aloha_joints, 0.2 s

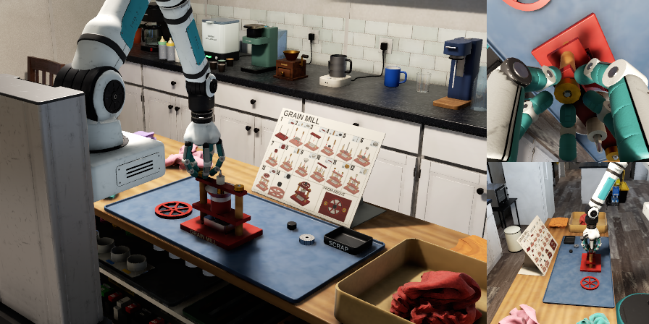R joints -14 37 114 0 29 104, 521 117 177, 0 0 -100, 1 -100 0, 33, tips 0 -24 147, 23 -8 147, 15 20 147, -15 20 147, -24 -7 146. Torso joints 880. Base. Camera -710 -1021 804, 73 59 -34, 63 -78 0
[-0.246, 0.649, 1.985, -0.004, 0.510, 1.811, 0.21, 0.000, -0.024, 0.147, 0.023, -0.008, 0.147, 0.015, 0.020, 0.147, -0.015, 0.020, 0.147, -0.024, -0.007, 0.146, 0.880, 0.000, 0.000, 0.000]

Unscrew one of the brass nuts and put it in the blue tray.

[-0.245, 0.647, 1.990, 0.000, 0.504, 2.233, 0.15, 0.000, -0.019, 0.147, 0.018, -0.006, 0.147, 0.012, 0.017, 0.147, -0.011, 0.016, 0.147, -0.020, -0.007, 0.146, 0.880, 0.000, 0.000, 0.000]
